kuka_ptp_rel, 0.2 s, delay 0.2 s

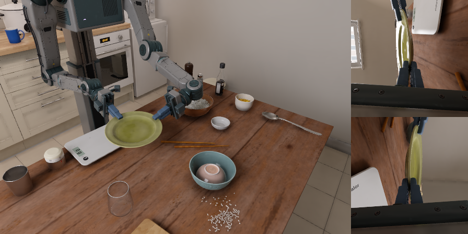R joints -15 -1 116 -12 -28 102, 543 -256 116, 95 -10 -29, 28 -4 96, 4. L joints 43 -17 37 61 -85 -7, 657 -164 118, -18 -94 -30, 5 29 -96, 4. Torso joints 830. Camera 1206 -719 631, -53 65 -55, 77 64 2

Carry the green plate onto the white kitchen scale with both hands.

R: PTP_REL {A1 -3.55, A2 -1.96, A3 -1.00, A4 -13.41, A5 2.51, A6 12.73}
R: GRIP(0.0)
L: PTP_REL {A1 -0.32, A2 -0.78, A3 -3.15, A4 -1.12, A5 -0.55, A6 -3.46}
L: GRIP(0.1)
